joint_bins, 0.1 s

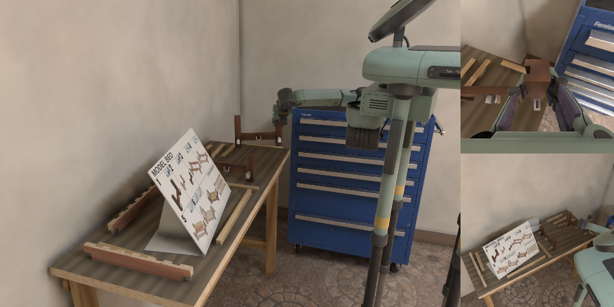R joints 82 97 -81 129 -128 102 96, 684 -256 168, 43 -62 -66, -82 -58 1, 30. Torso joints 618. Base. Camera -53 1269 660, 52 -77 -36, -83 -55 -2

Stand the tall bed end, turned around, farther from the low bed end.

124 138 121 121 137 128 144 0 128 128 128 128
